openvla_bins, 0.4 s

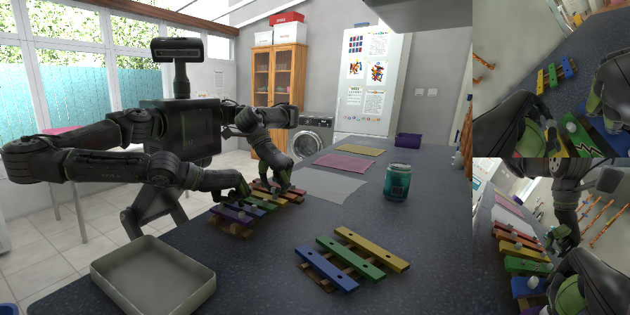R 12 121 669, 48 80 36, 83 -54 9, 0, tips 21 44 80, 18 46 124, 6 44 75, -10 40 66, -22 39 60. L 104 98 689, 5 98 21, -66 -13 74, 3, tips 18 -34 106, 18 -59 108, 7 -45 63, -10 -43 56, -22 -42 51. Base. Camera 352, 0 -96 -28

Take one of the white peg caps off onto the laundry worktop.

128 128 128 128 128 128 0 128 128 128 127 130 129 128 128 128 128 128 128 128 128 128 185 148 105 128 128 129 1 128 128 128 128 128 128 128 128 128 128 128 128 128 128 128 128 128 128
